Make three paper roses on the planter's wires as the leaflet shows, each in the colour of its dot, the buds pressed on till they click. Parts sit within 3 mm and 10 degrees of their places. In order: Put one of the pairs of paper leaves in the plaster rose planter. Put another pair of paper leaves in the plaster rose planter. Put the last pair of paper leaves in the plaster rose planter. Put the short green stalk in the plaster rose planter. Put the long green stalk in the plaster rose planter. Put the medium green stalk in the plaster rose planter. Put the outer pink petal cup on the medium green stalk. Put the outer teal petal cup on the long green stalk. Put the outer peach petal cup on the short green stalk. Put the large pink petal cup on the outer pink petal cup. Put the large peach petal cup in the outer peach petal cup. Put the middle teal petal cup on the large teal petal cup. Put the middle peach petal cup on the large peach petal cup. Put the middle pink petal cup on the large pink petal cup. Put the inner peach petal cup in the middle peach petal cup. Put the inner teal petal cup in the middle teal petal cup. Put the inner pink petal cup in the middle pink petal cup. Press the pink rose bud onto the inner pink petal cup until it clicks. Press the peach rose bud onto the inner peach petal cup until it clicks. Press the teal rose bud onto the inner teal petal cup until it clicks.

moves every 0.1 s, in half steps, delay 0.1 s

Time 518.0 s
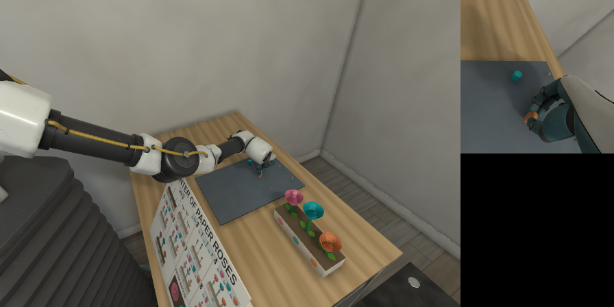C539 R523666415500600500534500594006t516537624i524560625m506557624r490540563l479540556e460585344

Ri498491497r500500497l500500498
R496492498t500513495r500500497l500501498
R496484498
R498468497r500501497l500501498
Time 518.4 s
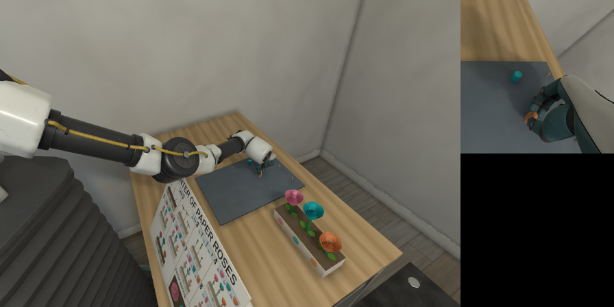C539 R523665415500600500534500594006t516537624i524559625m505557624r490540559l479540553e460585344

R498444497
R496420498
R496400498r500501499l500501499
R496390498t500516494i498490496m500493497
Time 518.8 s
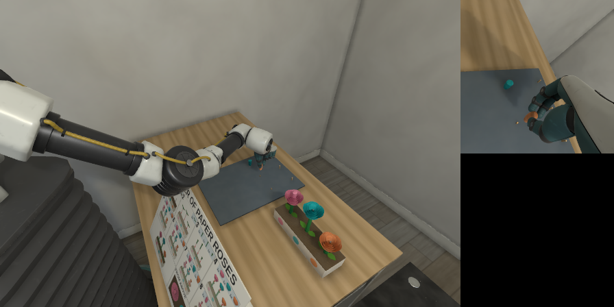C539 R524653415500600500534500594006t516537624i524559625m505557624r490541557l478541552e463586335

R497382499t501518493i498489496m500492496r499501499
R496382500t501520492i498488495m500491496r499501499
R497394499
R497404499
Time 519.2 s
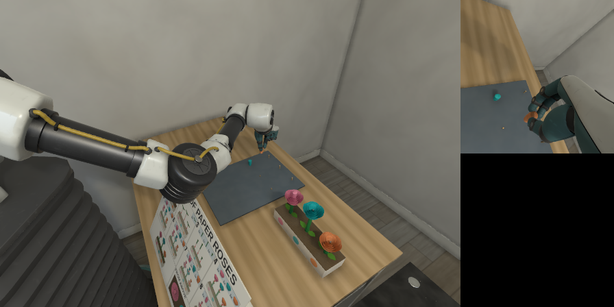C539 R523630415501600500534499594005t515537623i524558625m506557624r490542556l478542551e472577324

R497430499t501517494i497491497m500492497
R497448499t501513495i498493497m500494497
R497468499
R497480499i498492497
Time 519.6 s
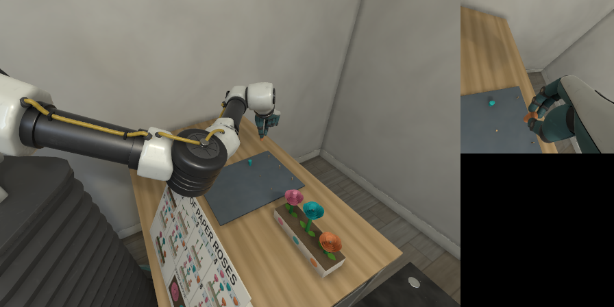C539 R523617415500600500534500594006t515537624i524559625m506557625r490543556l478542551e479566319

hold
hold
hold
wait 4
B499500495
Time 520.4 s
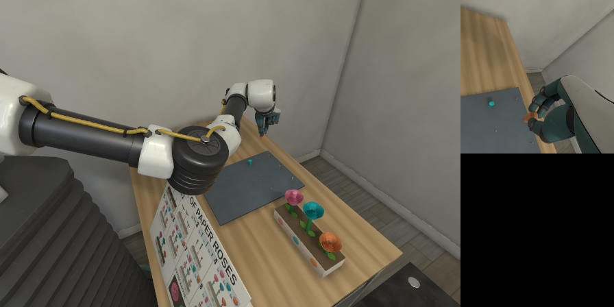C539 R523615415500600500534500594006t515537623i524559625m506557624r490543556l478542551e479564319

B498500482
B497501464
B495501449
B494501441
